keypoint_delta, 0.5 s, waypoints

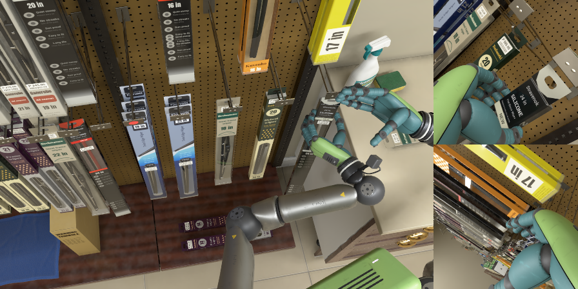R 301 775 440, -89 -17 -43, -42 -10 90, 96, tips 15 -12 123, 21 106 124, 4 106 125, -13 107 122, -28 104 102. L 299 1011 574, 8 5 99, 100 1 -9, 45, tips 16 -17 124, 21 -76 126, 4 -77 125, -12 -76 121, -27 -75 109. Camera 2260, 1 90 44, 100 -2 0

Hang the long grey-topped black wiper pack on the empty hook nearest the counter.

R500500500 L496499523485500502514500500t501490499i500506499m500502500r500501500l500500500
